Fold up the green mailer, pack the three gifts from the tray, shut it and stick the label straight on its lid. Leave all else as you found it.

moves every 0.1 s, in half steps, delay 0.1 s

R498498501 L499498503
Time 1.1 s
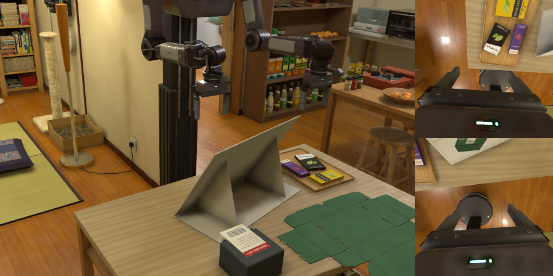C523 R506634607500600500416500446110e449587676 L606631633500600500416500447110e556582707

R500498500499498498500
R508496492495492498500 L498498501
R520490481490482496500
R535482466482470493500
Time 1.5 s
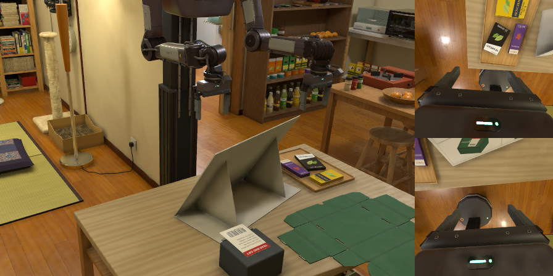C523 R508633605501600497418499443110e449587675 L606631634500600500415500447110e556582707

R550476453474456489500
R563468448469444487500
R576458444462432488500
R586450447456422488500e487492434
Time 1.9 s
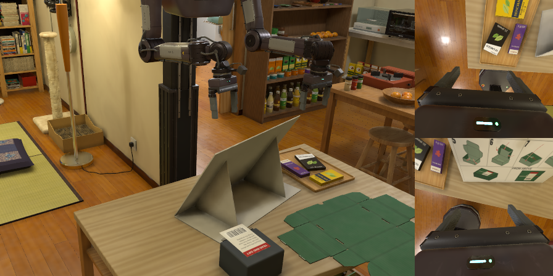C523 R520627594513597479444490418110e448587667 L606631633500600500415500447110e556582707

R593444452450412490500e486488430
R596440464446404495500
R593440478443396498500
R586446492442392502500e483466414
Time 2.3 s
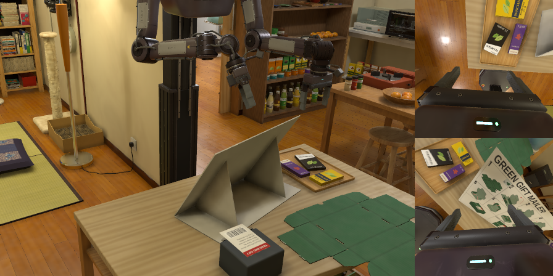C523 R541615584539584462507456410110e444585650 L606631634500600500416500447110e556583707

R572456507440388506500
R552470521441386510500
R530484535444386511500e475446419
R508496544446388512500e472440423
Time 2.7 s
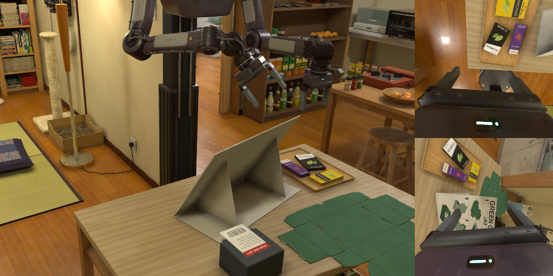C523 R556607586564572473566431472110e439576632 L606631633500600500416500447110e556582707

R482506545453392511500e473436431
R459512541459396511500e474434439
R437516535466402508500e471434447
R418514528474410506500e471434456
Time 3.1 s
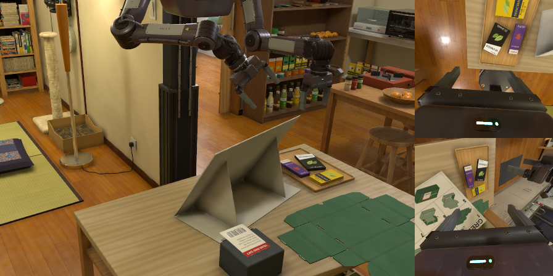C523 R550609595568573502562441552110e432562617 L606631633500600500415500447110e556582707

R405508522482418503500e472436464
R400500516487428501500e472438470
R401494511493438499500e475444476
R406486509498446496500e478450483
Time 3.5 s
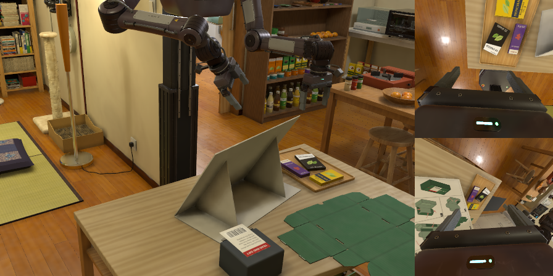C523 R530611599557577530521451585110e424548609 L606631633500600500415500447110e556582707

R412480507502456495500e481454486
R424478504503466492500e483460490
R437478505505472491500e487470495
R448478506506478493500e491476495
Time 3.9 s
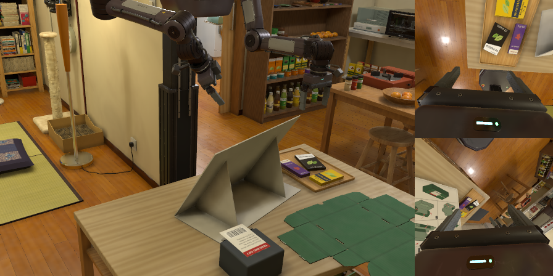C523 R511607600549574547492450586110e417537607 L605631633500600500415500447110e556582707

R461482505504486494500e492482497
R476486504503492497500
R489492505502494499500
R497496503
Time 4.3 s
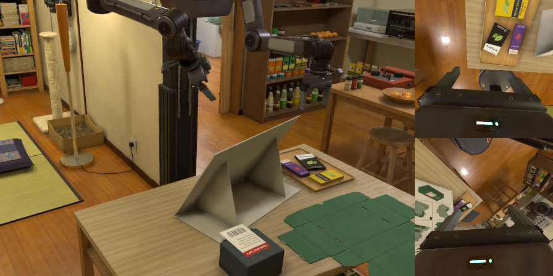C523 R504603600547570554482448584110e414533607 L605631633500600500415500447110e556582707

R502498504500500500500
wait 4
R500498504
R500498506
R500498506
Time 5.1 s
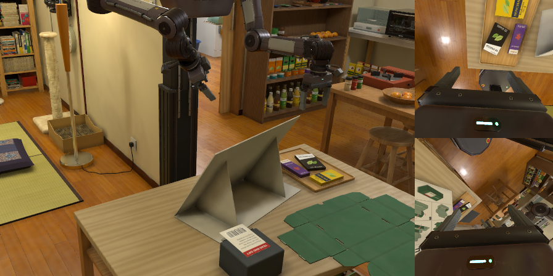C523 R504603600546570554481448583110e414533607 L605631633500600500416500447110e556582707

hold
hold
B500499501
B501494505
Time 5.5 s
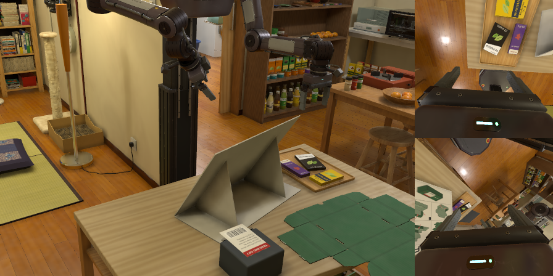C523 R504603600546570554481448583110e414533607 L605631633500600500416500447110e556582707

B503487512
B505479521
B507470528
B509463534
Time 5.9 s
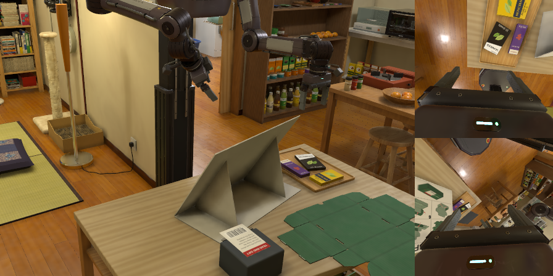C523 R505603597544570556477448583110e414533600 L605631635500600500418500443110e553582706

B510457540
B511452545
B513448550
B514446552
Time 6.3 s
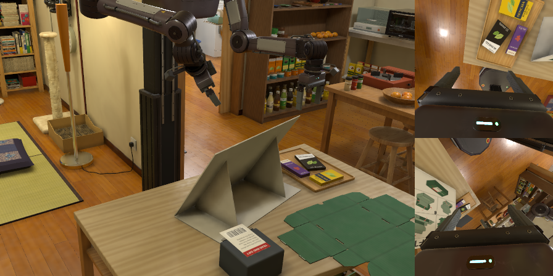C523 R506603585536570561467448579110e416533579 L600631635500600500426500432110e540582700

B515444554
B515443555
B515444554
B514445552
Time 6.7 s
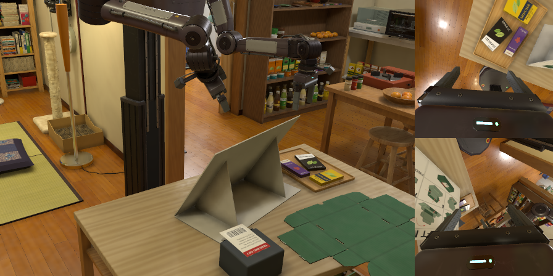C523 R510603570525570567454448572110e423533549 L595631636500600500439500421110e525582690

B513448549
B511452545
B510458540
B509464535
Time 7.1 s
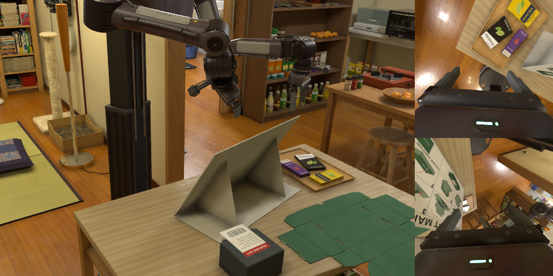C523 R516603558515570570444448564110e433533524 L590631635500600500451500413110e513582678

B507470528
B505478521
B503486513
B501494505
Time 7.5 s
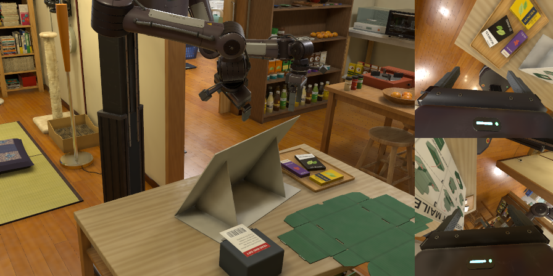C523 R520603552510570571439448560110e441533510 L588631635500600500458500409110e506582670

hold
hold
hold
hold
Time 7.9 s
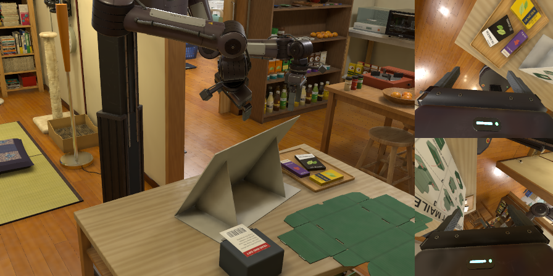C523 R520603552509570571439448560110e441533508 L587631635500600500458500409110e506583669

hold
R526500478500500500465e540490503 L498498501
R554502458e574476506
R566502451e589464510
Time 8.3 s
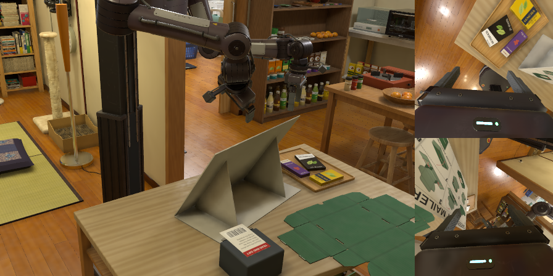C523 R524603548509570571439448559110e444532508 L587631635500600500458500409110e506582669

R566504451e595464519
R562506450499500498471e600468532
R554516453e602480542
R535542470497500499500e583502543
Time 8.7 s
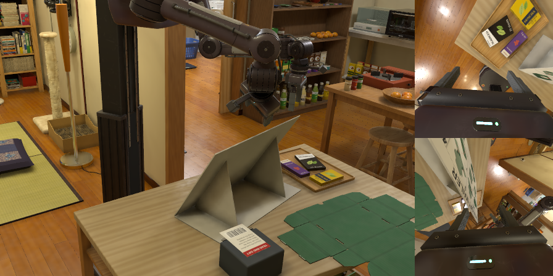C523 R538605536509569572438447559070e464525512 L587631635500600500458500409110e506582670

R515566489e557526539
R494570507e529538527
R481562517
R479544517
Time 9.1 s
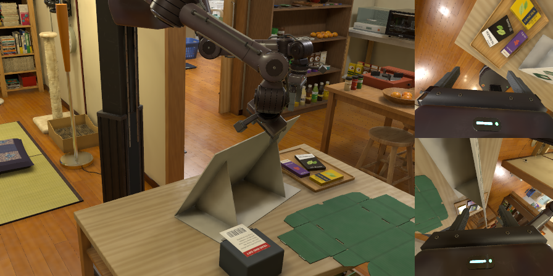C523 R541619534509570571438448559070e476528519 L587631635500600500458500409110e505583669

R484528513
R490512508
hold
R498498505
